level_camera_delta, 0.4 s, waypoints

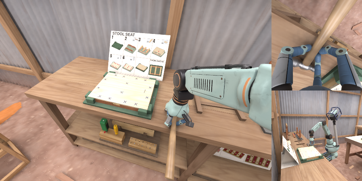R 175 487 329, 0 100 0, -96 0 29, 18, tips 0 -24 142, 10 9 138, -9 9 138. Base. Head 17 41. Camera 1277, 0 65 76, 100 0 0

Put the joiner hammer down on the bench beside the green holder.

R500500500500499499482t500529486i484484491m516484490 B500500500
